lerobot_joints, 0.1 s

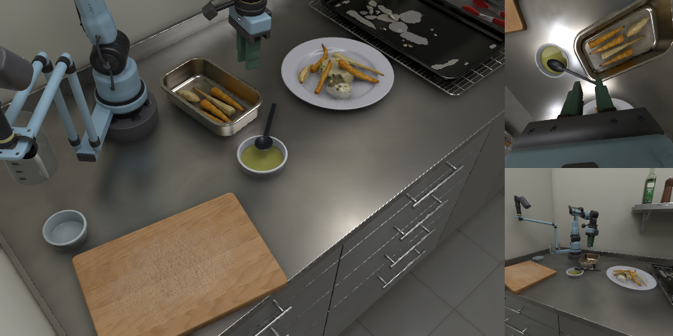R joints -6 -6 102 -4 93 -30, 306 15 194, -5 -8 -100, -58 81 -4, 26. Camera 404 -938 942, -6 65 -76, 100 8 -1
{"j1.pos": -5.7, "j2.pos": -6.2, "j3.pos": 101.9, "j4.pos": -4.1, "j5.pos": 93.1, "j6.pos": -29.7, "grip.pos": 27}

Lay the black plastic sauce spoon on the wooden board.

{"j1.pos": -5.0, "j2.pos": -2.8, "j3.pos": 107.3, "j4.pos": -5.8, "j5.pos": 93.2, "j6.pos": -40.0, "grip.pos": 27}
